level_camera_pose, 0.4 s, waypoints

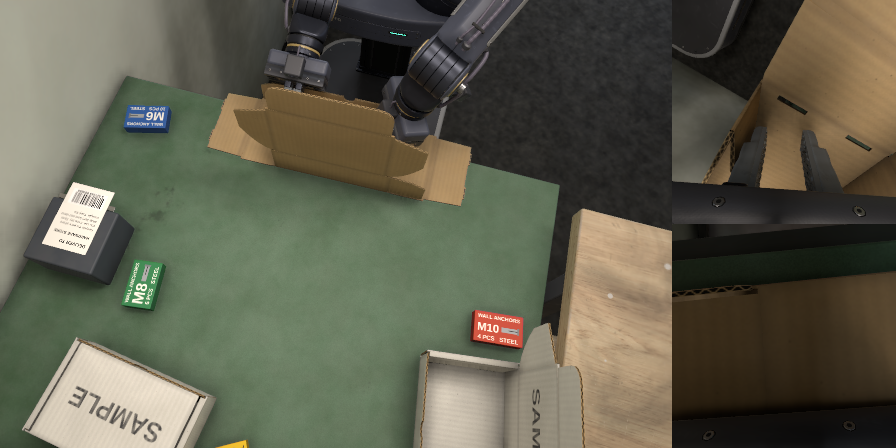R -88 781 497, -25 41 -88, 96 0 -27, 2. L 98 801 479, -25 97 6, 19 11 -98, 29. Base. Camera 1629, 1 93 35, 100 -1 0
R478695374475541412596500473002 L525700370475597506519511402029 B500500500

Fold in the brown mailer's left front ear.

R478696374475541412596500473000 L529697358457590491527503404000
